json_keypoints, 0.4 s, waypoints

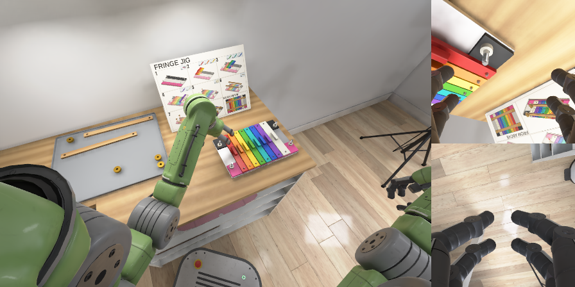R 423 -485 118, 0 0 -100, 91 42 0, 18, tips 18 -17 147, 18 17 146, -18 17 146, -18 -17 146. L 574 129 85, 45 -8 -89, 24 97 4, 108, tips 18 61 147, 18 -63 147, -18 -62 147, -18 62 147. Base. Camera 104 16 665, 58 14 -81, 24 -97 0
{"right": {"points": [423.3, -484.9, 237.6, 405.5, -493.1, 117.6, 440.0, -476.9, 117.5], "thumb": [18.4, -17.1, 146.6], "index": [18.4, 17.0, 146.3], "middle": [-18.4, 17.0, 146.3], "ring": [-18.4, -17.0, 146.4]}, "left": {"points": [520.0, 138.7, 191.3, 589.3, 191.5, 86.8, 558.9, 67.2, 82.3], "thumb": [18.3, 61.1, 146.6], "index": [18.4, -62.9, 147.1], "middle": [-18.4, -61.8, 146.8], "ring": [-18.4, 62.0, 146.9]}, "base": [0.0, 0.0, 0.000]}

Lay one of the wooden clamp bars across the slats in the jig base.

{"right": {"points": [423.5, -484.8, 237.5, 405.6, -493.0, 117.6, 440.1, -476.8, 117.4], "index": [18.4, 17.3, 146.4], "middle": [-18.4, 17.3, 146.4], "ring": [-18.4, -17.3, 146.5]}, "left": {"points": [520.5, 219.0, 198.1, 540.3, 286.0, 87.2, 577.0, 187.3, 84.1], "thumb": [18.3, 51.6, 146.8], "index": [18.4, -47.3, 147.1], "middle": [-18.4, -44.6, 146.8], "ring": [-18.4, 44.8, 146.9]}}
